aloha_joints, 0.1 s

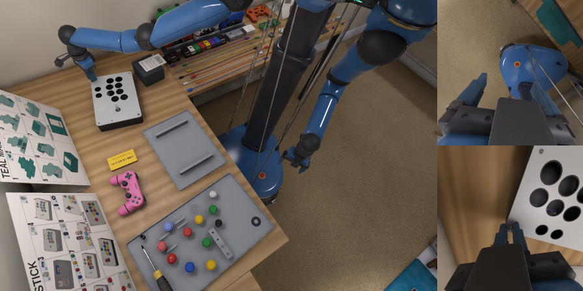R joints 70 49 40 0 -89 125, 293 -789 848, 0 0 -100, 26 97 0, 15. L joints 0 -40 120 0 -79 0, 180 216 710, 0 0 -100, 0 -100 0, 94. Torso joints 665. Base. Camera 782 44 1734, -45 -15 -88, -45 89 8
[0.006, -0.702, 2.088, 0.000, -1.386, -0.006, 1.00, 1.215, 0.849, 0.693, 0.000, -1.546, 2.187, 0.16, 0.665, 0.000, 0.000, 0.000]

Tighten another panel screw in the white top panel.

[0.006, -0.702, 2.088, 0.000, -1.386, -0.006, 1.00, 1.214, 0.850, 0.690, -0.002, -1.544, 1.734, 0.16, 0.665, 0.000, 0.000, 0.000]
